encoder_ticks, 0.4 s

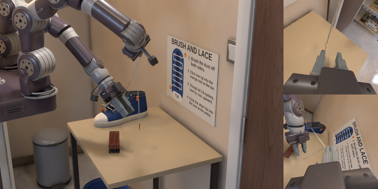R joints 56 -3 48 76 -125 -90 -1, 387 -346 420, 51 71 -49, 70 -2 71, 0. L joints -53 15 79 43 99 8 -108, 373 -282 168, 30 -64 -71, -91 -42 0, 30. Torso joints 791. Base. Camera -353 -1557 782, 50 80 -35, 85 -53 -1
2685,2011,2598,2912,628,1021,2039,0,1444,2224,2943,2535,3175,2144,824,30,791,0,0,2048

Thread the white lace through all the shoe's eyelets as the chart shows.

2685,2012,2597,2912,628,1020,2038,0,1444,2224,2942,2535,3175,2144,824,30,791,0,0,2048
